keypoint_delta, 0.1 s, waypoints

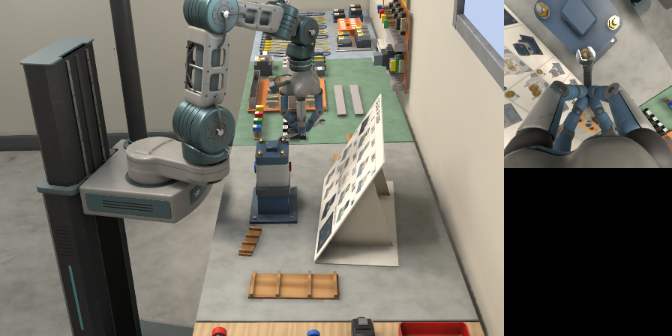R 96 718 1696, 0 100 1, 7 -1 100, 9, tips 0 -15 158, 12 0 159, 0 13 158, -13 0 158. Base. Camera 1713, -2 44 90, 100 5 0

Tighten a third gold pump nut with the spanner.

R508500489497500509502500491t500514492i475500485m500478486r524500486 B500500500
